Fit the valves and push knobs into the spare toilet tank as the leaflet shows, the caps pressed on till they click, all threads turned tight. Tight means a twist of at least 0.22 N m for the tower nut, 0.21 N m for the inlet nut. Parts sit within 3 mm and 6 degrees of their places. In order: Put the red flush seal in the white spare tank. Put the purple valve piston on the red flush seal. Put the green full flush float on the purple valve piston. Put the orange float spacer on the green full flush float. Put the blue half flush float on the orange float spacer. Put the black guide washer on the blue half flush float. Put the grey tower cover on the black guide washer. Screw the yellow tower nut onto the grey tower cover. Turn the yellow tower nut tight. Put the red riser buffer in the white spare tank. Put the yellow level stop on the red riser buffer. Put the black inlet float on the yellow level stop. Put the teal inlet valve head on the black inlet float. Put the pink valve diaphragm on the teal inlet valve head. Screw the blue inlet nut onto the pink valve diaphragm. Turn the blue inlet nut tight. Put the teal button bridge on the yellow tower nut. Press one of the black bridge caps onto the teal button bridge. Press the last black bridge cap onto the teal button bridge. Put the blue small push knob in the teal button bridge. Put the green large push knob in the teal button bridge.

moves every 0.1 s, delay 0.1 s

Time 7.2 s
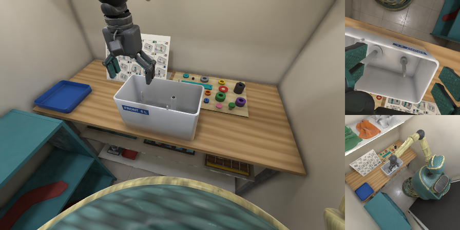C549 R470569351500600500403500525112e586499324

hold
B500500502
B500500507
B500500515
B500500523
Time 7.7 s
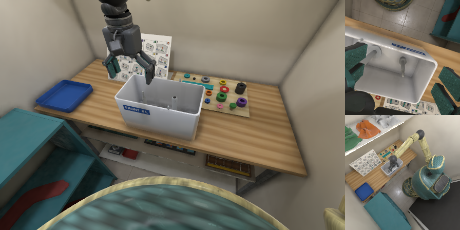C549 R470569351499600500403499525112e587499323

R499500500 B500500530
R499500500 B500500537
B500500544
R499500500 B500500550
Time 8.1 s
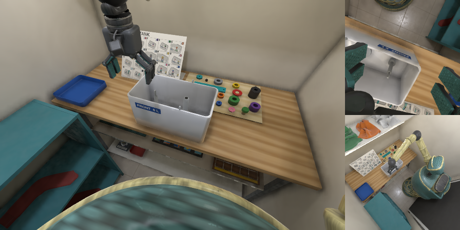C549 R469569351499600500403499525112e586499324

B500500556
R499500499 B500500561
B500500567
R499500500 B500500571
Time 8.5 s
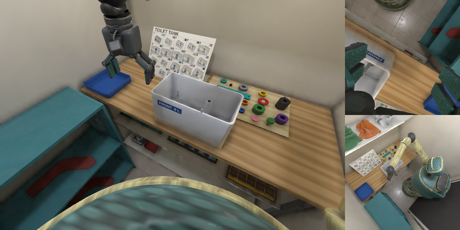C549 R469569351499600500403500525112e588499321

B500500575
R499500500 B500500578
B500500581
B500500583
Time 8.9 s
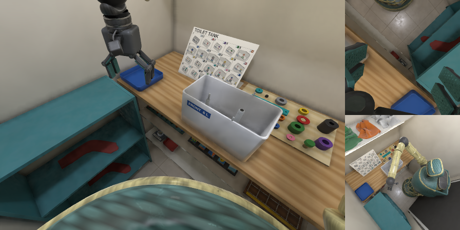C549 R469569351500600500403500525112e586499324

B500500584
B500500584
B500500584
B500500584
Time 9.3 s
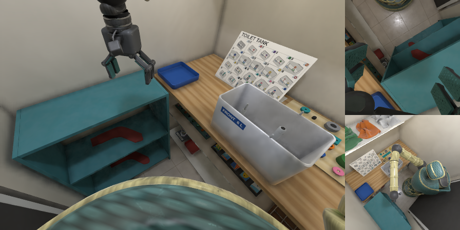C549 R469569351500600500403500525112e586499324

B500500582
B500500580
B500500577
B500500574
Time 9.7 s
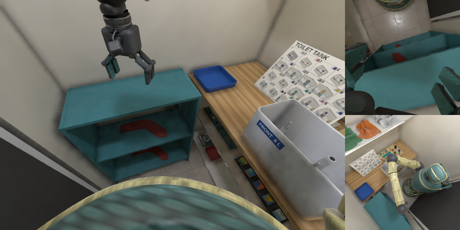C549 R469569351500600500403500525112e586499324

B500500570
B500500565
B500500560
B500500554
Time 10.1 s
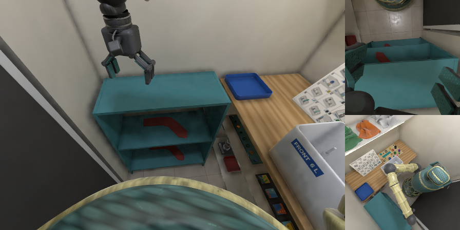C549 R469569351500600500403500525112e586499324

B500500548
R501500500 B500500542
B500500535
B500500528
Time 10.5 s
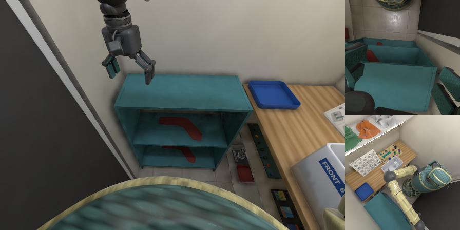C549 R469569351500600500403500525112e586499324

B500500521
B500500513
R501499500
B505500501
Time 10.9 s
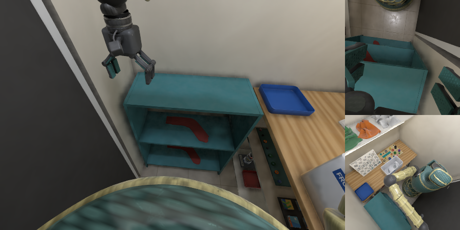C549 R469569351500600500403500525112e586499324

B516500500
B528500499
B538500499
R501501501 B547500499
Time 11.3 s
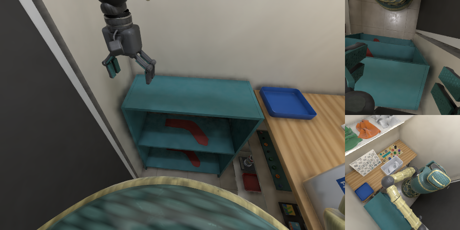C549 R470569351500600500403500525112e586499324

B555500498
B561500498
B564500499
B564500499
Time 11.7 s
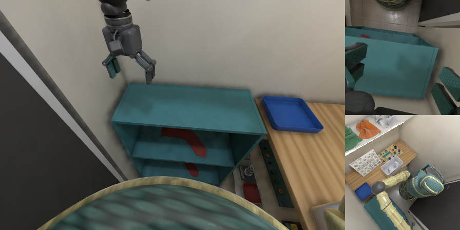C549 R470569351499600500403500525112e586499323

B563500498
B559500498
B552500499
B543500499
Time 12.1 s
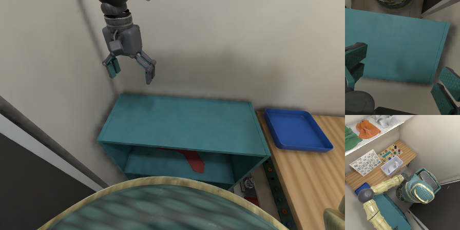C549 R470569351499600499403500525112e586499323

B533500499
B522500500
hold
B502500497
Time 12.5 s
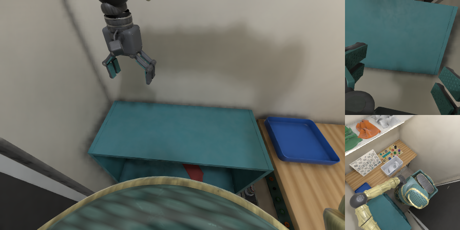C549 R470569351499600499403500525112e586499322

B500500492
B500500485
B499500478
R501500500 B499500471
